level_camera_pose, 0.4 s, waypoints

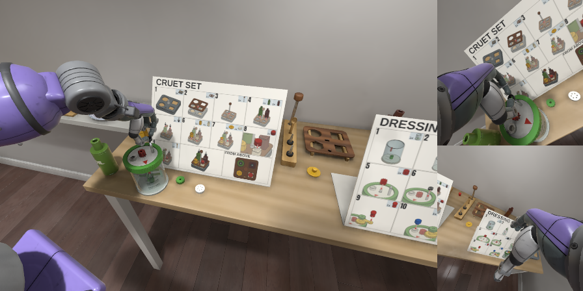R 379 98 156, 0 100 0, 47 0 88, 96, tips 15 -12 123, 21 106 124, 4 106 125, -13 107 122. L -193 351 417, 0 100 0, -25 -1 -97, 4, tips 18 -33 107, 19 -58 108, 7 -45 65, -10 -42 58. Base. Head 28 42. Camera 1424, 0 67 74, 100 0 0
R595524289500600500547500588096t500500500i500500500m500500500r500500500 L452588354500600500475499403004t500500500i500500500m500500500r500500500 B500500500 E500500

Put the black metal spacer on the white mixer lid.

L452590354500600500475501403000t500497498i501505497r500500501 E499499
